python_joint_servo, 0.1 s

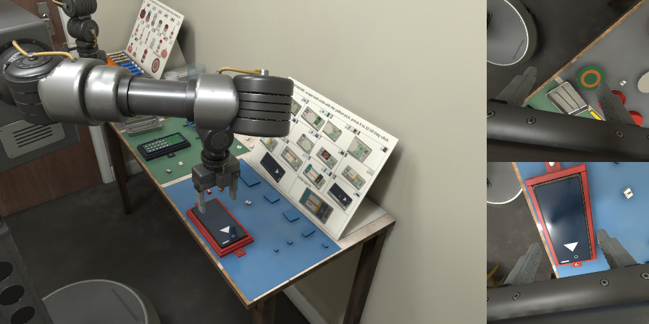R joints 94 56 -121 129 -66 -15 -102, 365 -356 93, 0 0 -100, 98 -17 0, 81. L joints 100 52 -115 129 -73 -5 100, 399 330 153, 1 0 -100, 91 42 0, 87. Torso joints 792. Base. Camera -125 -968 797, 55 58 -60, 73 -69 0
right.servo_j([1.636, 0.985, -2.113, 2.248, -1.154, -0.267, -1.772])
right.gripper.move(0.081)
left.servo_j([1.752, 0.907, -2.003, 2.251, -1.271, -0.096, 1.740])
left.gripper.move(0.087)
torso.move(0.792)
base.move(0.000, 0.000, 0.000)

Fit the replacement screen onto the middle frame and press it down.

right.servo_j([1.728, 0.986, -2.087, 2.299, -1.217, -0.183, -1.707])
right.gripper.move(0.097)
left.servo_j([1.748, 0.905, -2.004, 2.251, -1.269, -0.100, 1.741])
left.gripper.move(0.110)
